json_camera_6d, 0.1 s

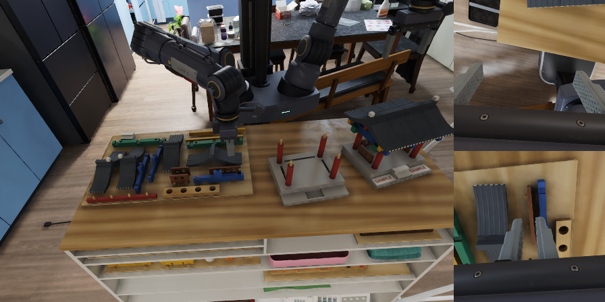R 12 -5 781, 8 73 68, 2 68 -73, 15. L 563 -316 811, 8 73 68, -99 15 -5, 110. Base. Camera 650, -8 -73 -68
{"right": {"position": [0.012, -0.005, 0.781], "rotation": [0.997, -0.071, -0.040, 0.019, 0.678, -0.735], "gripper": 0.015}, "left": {"position": [0.563, -0.316, 0.811], "rotation": [0.141, 0.668, -0.731, -0.987, 0.151, -0.052], "gripper": 0.110}, "base": [0.000, 0.000, 0.000]}

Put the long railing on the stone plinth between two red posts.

{"right": {"position": [-0.001, 0.015, 0.795], "rotation": [0.997, -0.068, -0.040, 0.018, 0.680, -0.733], "gripper": 0.015}, "left": {"position": [0.563, -0.317, 0.811], "rotation": [0.140, 0.667, -0.731, -0.987, 0.151, -0.051], "gripper": 0.110}, "base": [0.000, 0.000, 0.000]}
